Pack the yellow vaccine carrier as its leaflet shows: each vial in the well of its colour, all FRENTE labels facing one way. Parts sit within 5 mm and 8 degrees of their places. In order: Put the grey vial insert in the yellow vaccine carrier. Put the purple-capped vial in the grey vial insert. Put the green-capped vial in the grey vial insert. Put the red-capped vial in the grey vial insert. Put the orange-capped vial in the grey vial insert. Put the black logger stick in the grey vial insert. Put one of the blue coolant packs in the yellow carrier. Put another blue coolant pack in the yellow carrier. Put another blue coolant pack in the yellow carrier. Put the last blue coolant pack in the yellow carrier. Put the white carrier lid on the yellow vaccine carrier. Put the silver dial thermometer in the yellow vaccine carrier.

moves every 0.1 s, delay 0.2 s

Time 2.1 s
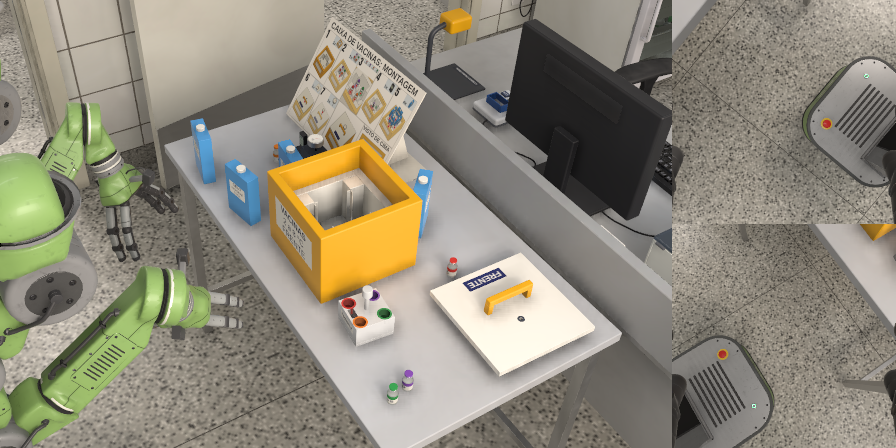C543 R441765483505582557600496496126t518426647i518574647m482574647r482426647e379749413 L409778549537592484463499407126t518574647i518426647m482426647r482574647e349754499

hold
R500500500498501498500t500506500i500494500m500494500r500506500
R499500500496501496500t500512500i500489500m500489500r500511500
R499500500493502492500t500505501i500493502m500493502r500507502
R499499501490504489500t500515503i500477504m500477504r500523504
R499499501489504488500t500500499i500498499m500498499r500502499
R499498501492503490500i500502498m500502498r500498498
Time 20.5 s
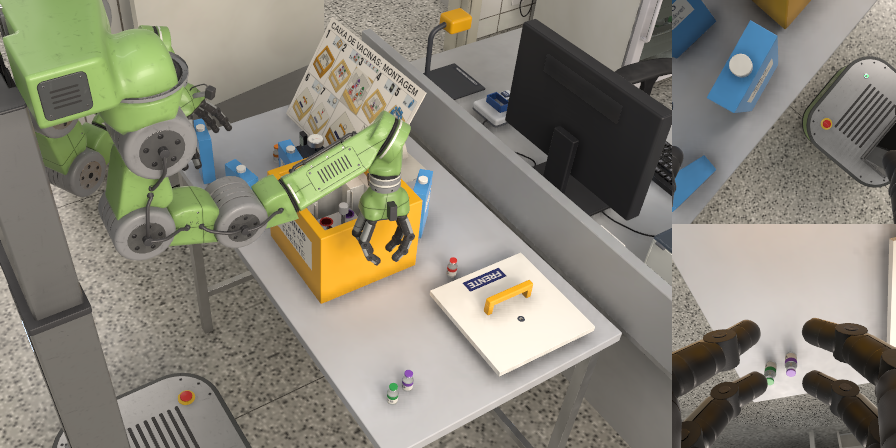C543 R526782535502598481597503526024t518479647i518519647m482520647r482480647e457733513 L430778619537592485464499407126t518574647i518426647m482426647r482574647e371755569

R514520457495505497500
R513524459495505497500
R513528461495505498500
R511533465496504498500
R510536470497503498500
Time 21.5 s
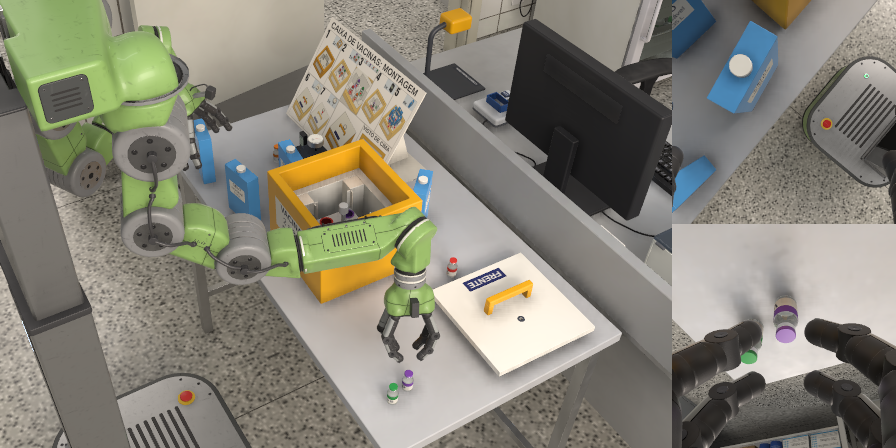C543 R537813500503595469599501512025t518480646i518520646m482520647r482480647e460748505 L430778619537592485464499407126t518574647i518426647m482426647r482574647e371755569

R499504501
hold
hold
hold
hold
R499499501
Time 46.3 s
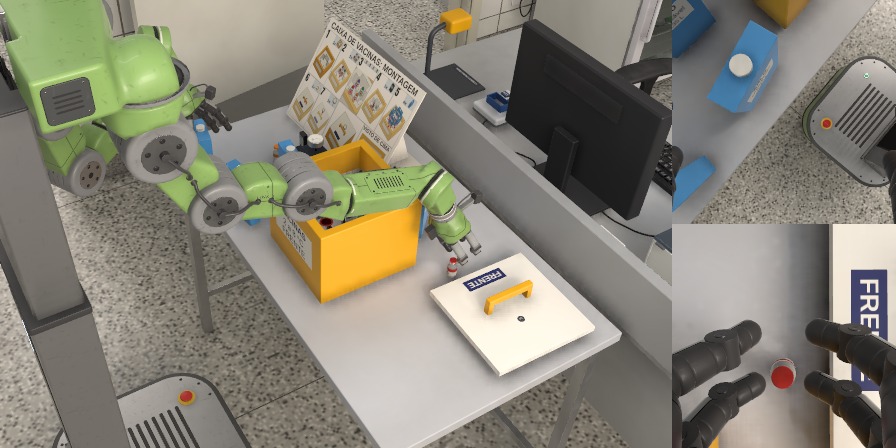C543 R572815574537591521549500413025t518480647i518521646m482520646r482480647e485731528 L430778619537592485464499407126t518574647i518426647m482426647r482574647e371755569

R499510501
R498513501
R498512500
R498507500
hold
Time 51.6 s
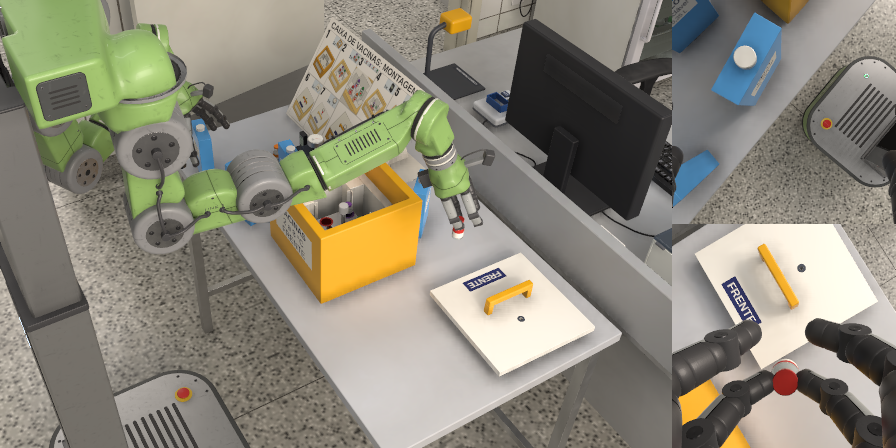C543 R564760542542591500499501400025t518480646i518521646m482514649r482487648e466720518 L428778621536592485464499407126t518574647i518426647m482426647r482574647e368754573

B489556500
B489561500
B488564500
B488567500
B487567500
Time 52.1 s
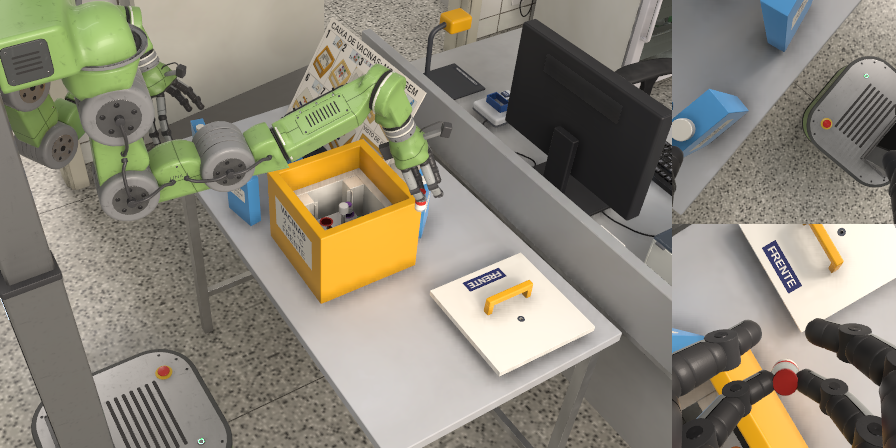C543 R546760563542591500499500400025t518480646i518521646m482514649r482487648e449720538 L410778642537592485464499407126t518574647i518426647m482426647r482574647e351754592

B487567499
B487565499
B488562500
B490557500
B491551500
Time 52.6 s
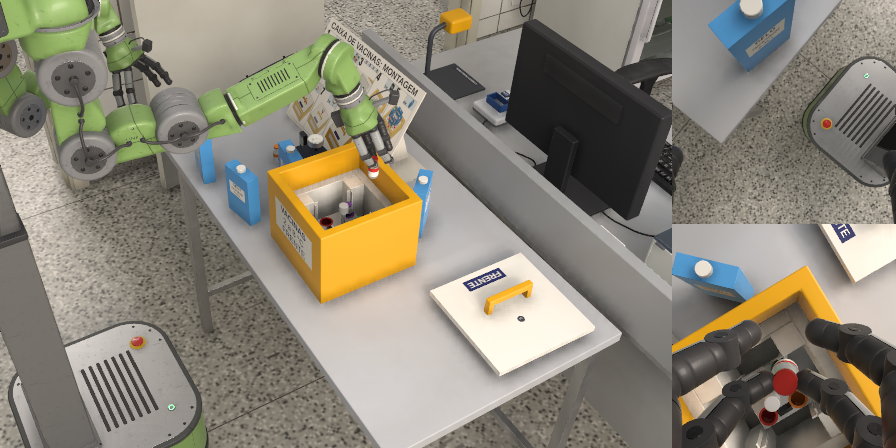C543 R523759589542591500499500400025t518480646i518521646m482514649r482487648e426720564 L387778668537592485464499407126t518574647i518426647m482426647r482574647e328754619

B492544500
B493535500
B495526500
B497517500
hold
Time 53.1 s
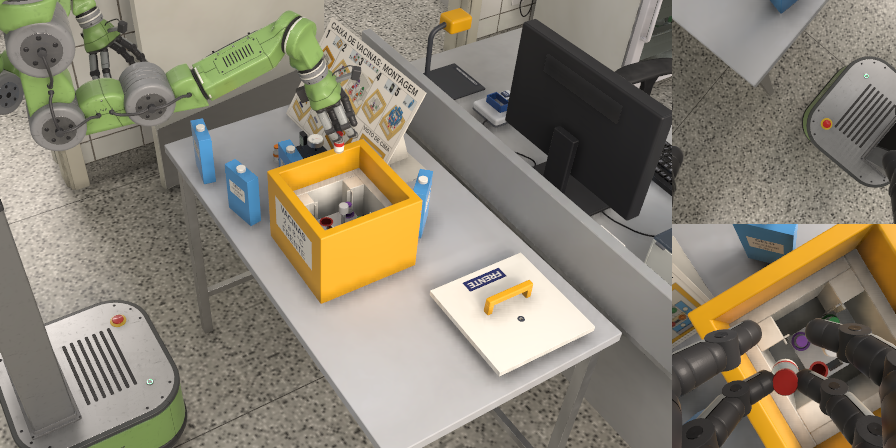C543 R507759609542591499499500400025t518480646i518521646m482514649r482487648e410720583 L370778688537592484464499407126t518574647i518426647m482426647r482574647e312754638

hold
hold
hold
hold
hold
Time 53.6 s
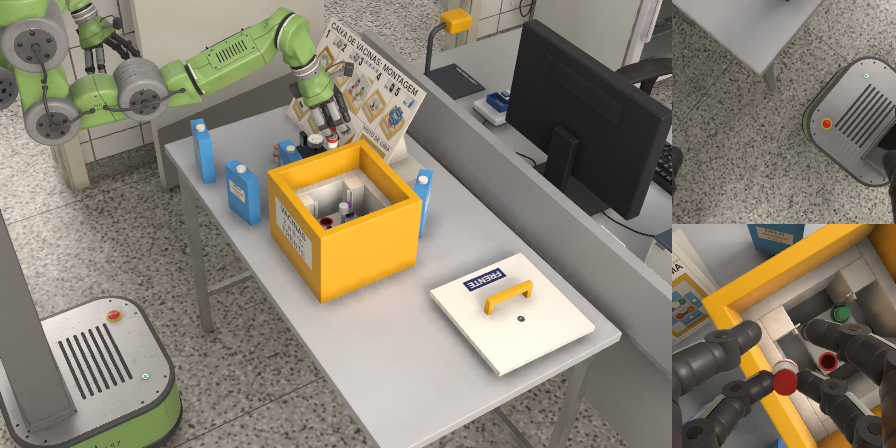C543 R504760612542591500499500400025t518480646i518521646m482514649r482487648e407720586 L368778691537592485464499407126t518574647i518426647m482426647r482574647e309754641

hold
hold
hold
hold
R499505495
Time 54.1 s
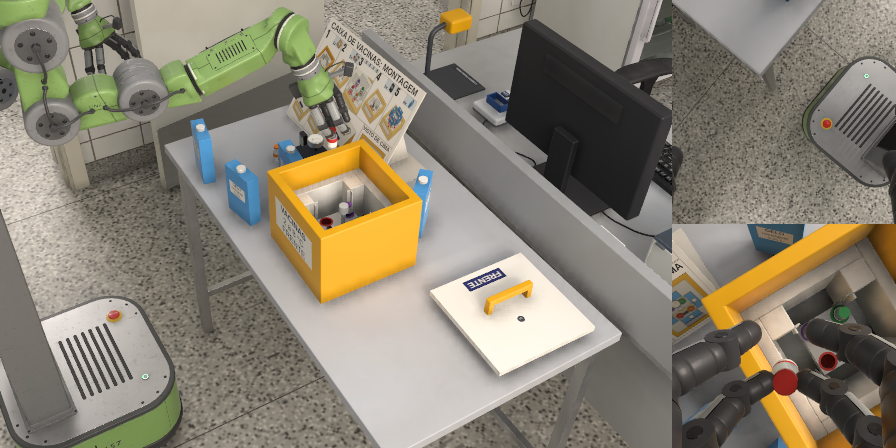C543 R504759612542591500499500400025t518480646i518521646m482514649r482487648e407720586 L368778691537592485464499407126t518574647i518426647m482426647r482574647e309754641

R498511491500501500500
R496520484500504500500
R495527479500507500500
R495535474500509500500
R496539472500510500500
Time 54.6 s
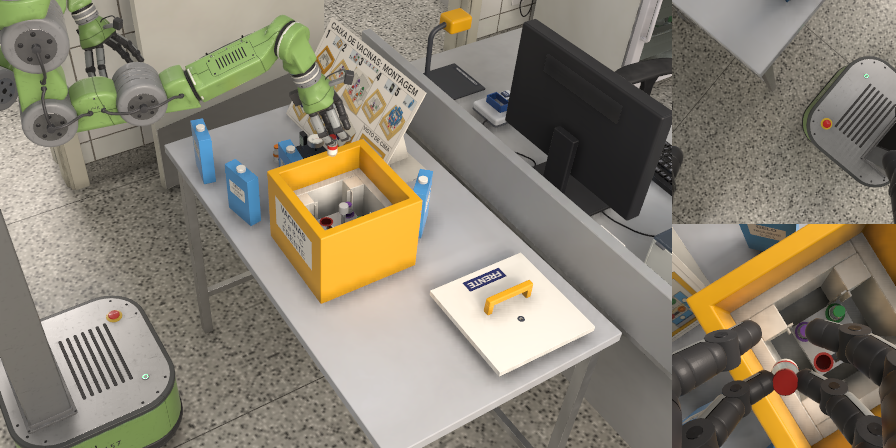C543 R504764608542591499497500400025t518480646i518521646m482514649r482487648e406722585 L368778691537592485464499407126t518574647i518426647m482426647r482574647e309754641

R496542473500510500500
R496543477500510499500
R496542485500510499500
R497538493500508499500
R499529498499505500500
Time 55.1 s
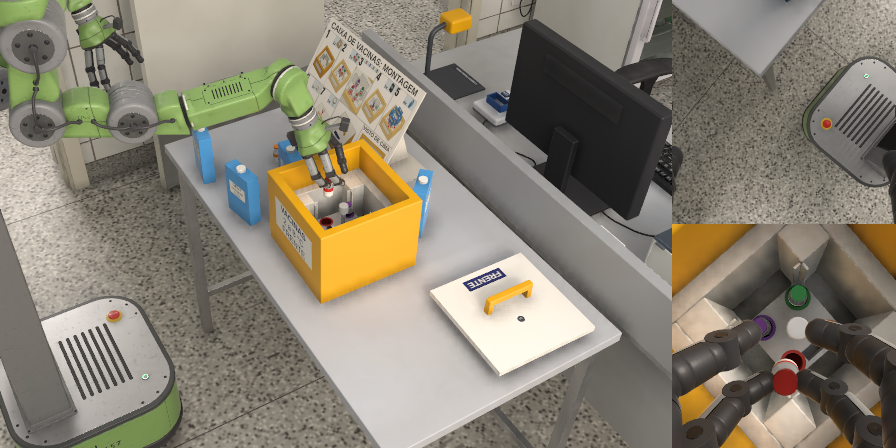C543 R502784595541591492480500402025t518480646i518521646m482514649r482487648e402730581 L368778691537592485464499407126t518574647i518426647m482426647r482574647e309754641

R499520500
R499509500
hold
R499499500
hold
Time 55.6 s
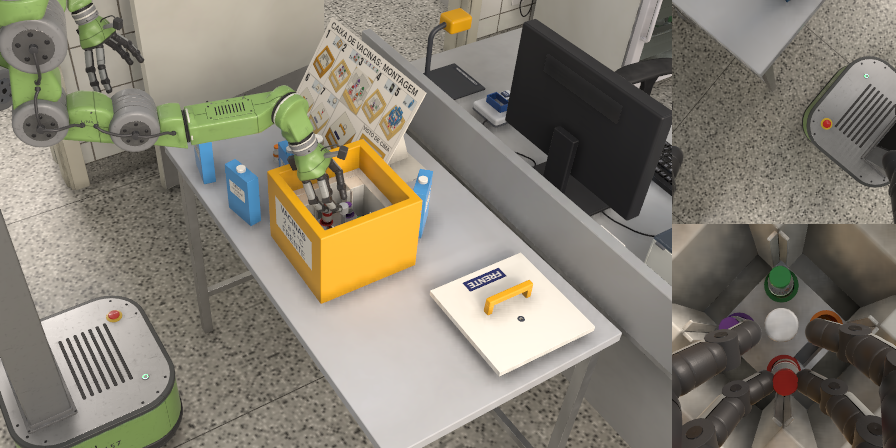C543 R501798593540591488472499404025t518480646i518521646m482514649r482487648e402734581 L368778691537592485464499407126t518574647i518426647m482426647r482574647e309754641

hold
R499501501501500500500
R498503501
R498504501
R498504501
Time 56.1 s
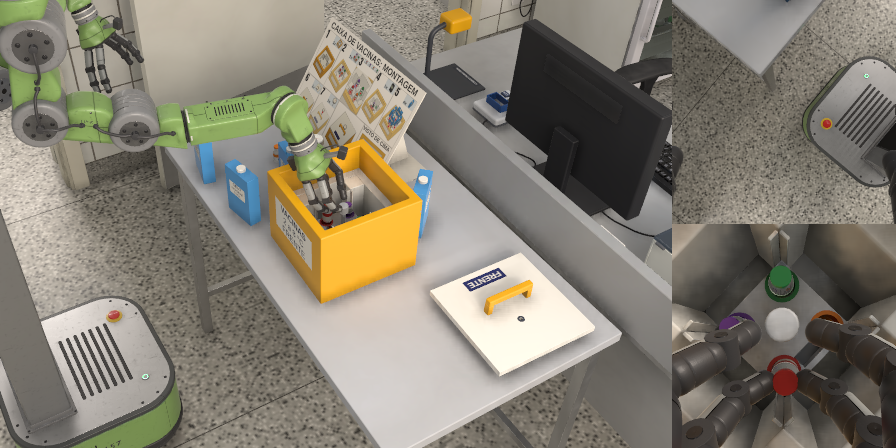C543 R501798594540591488472500404025t518480646i518521646m482514649r482487648e402734581 L368778691537592485464499407126t518574647i518426647m482426647r482574647e309754641

R499504500
R499504500
R499504500500500501500
R499504500
R499504500
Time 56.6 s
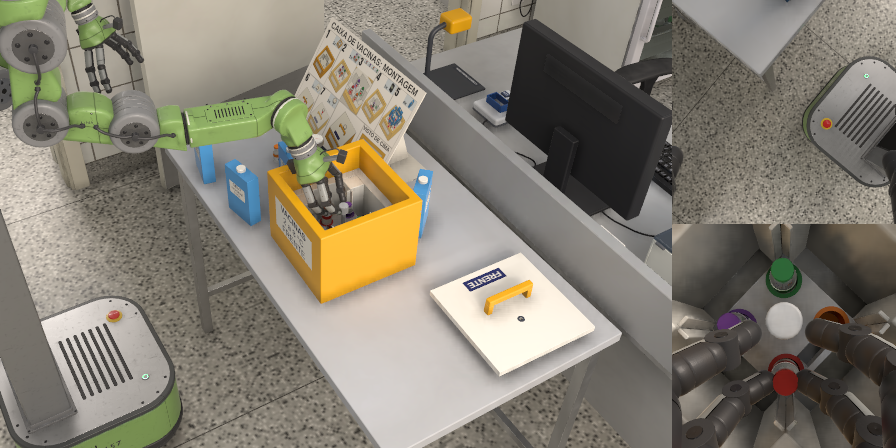C543 R501801594540591489472500404025t518480646i518521646m482514649r482487648e402735581 L368778691537592485464499407126t518574647i518426647m482426647r482574647e309754641

R498504500
R498504500
R498504500
R499504500
R499504500
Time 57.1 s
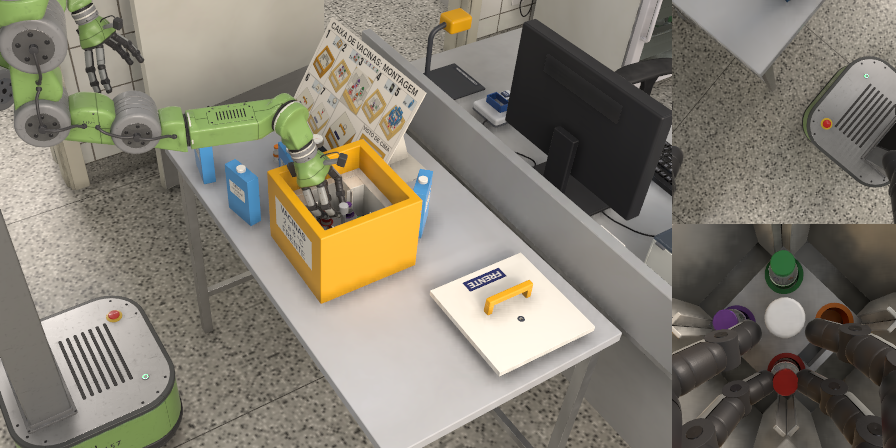C543 R501803594539591489472500404025t518480646i518521646m482514649r482487648e402735581 L368778691537592485464499407126t518574647i518426647m482426647r482574647e309754641

hold
hold
hold
Rm500498499r500502499
Rm500499500r500501500
R499500500t500499500i500501500m500501500r500499500
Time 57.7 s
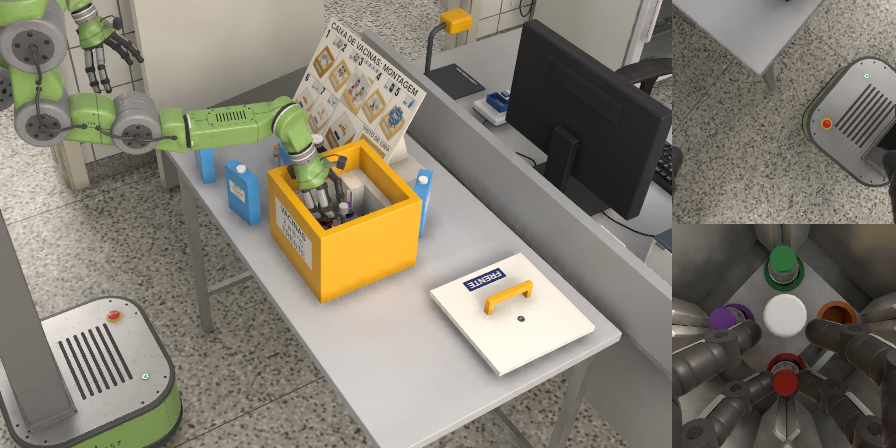C543 R501805594539591489472500404025t518480646i518521646m482514649r482487648e403736581 L368778691537592485464499407126t518574647i518426647m482426647r482574647e309754641

R499498500t500498500i500502500m500501500r500499500
R500492500t500497500i500503500m500502500r500498500
R500485500t500498500i500502500
R499481500t500501500i500499500
R499481500t500503500i500498500m500502499r500498499
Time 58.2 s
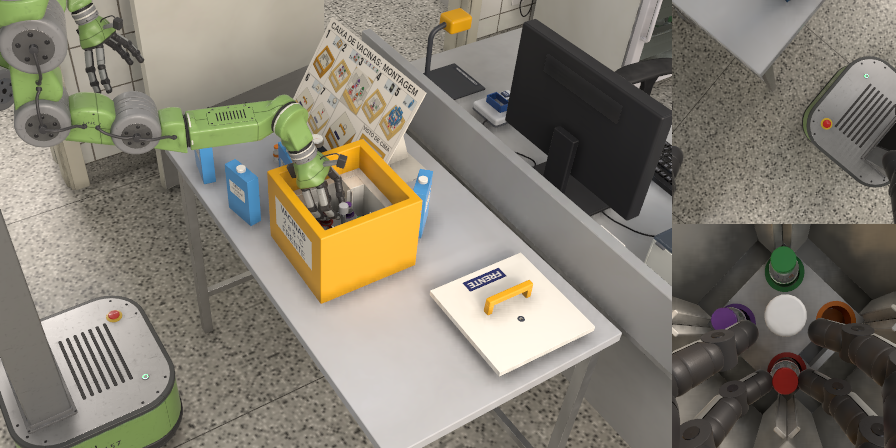C543 R501803594539591489472500404029t518477647i518523646m482517649r482484649e402736581 L368778691537592485464499407126t518574647i518426647m482426647r482574647e309754641

R499488500i500497500m500505498r500494498
Rr500495498
Ri500499500m500503499
Rr500499500
R499498499
